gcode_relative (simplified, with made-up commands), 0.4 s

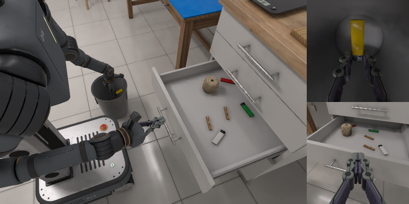R 382 -156 625, 91 26 -31, 28 -96 0, 0. L 258 404 176, 0 0 -100, 29 -96 0, 22. Camera 240 -480 1235, 20 55 -81, 94 -34 0

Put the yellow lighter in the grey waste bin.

T1 G91 G1 X0.3 Y-0.1 Z-35.2
T2 G91 G1 X-0.3 Y0.1 Z-35.5 A0.0 B0.0 C0.0 S16.2
